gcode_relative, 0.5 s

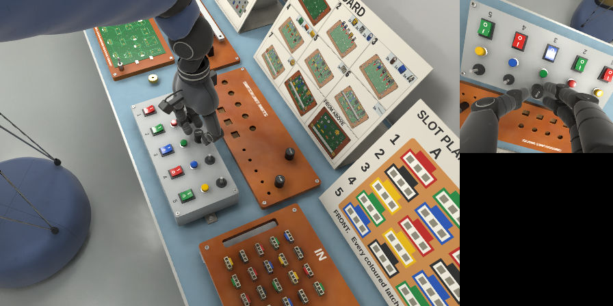R 615 -567 80, 0 1 -100, -16 99 1, 25, tips 0 -24 176, 15 23 178, -15 23 178. Base. Camera 393 -1055 779, 30 48 -83, 85 -52 1

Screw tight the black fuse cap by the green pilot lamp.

G91 G1 X2.4 Y1.1 Z0.3 A-0.2 B0.1 C54.0 S24.9
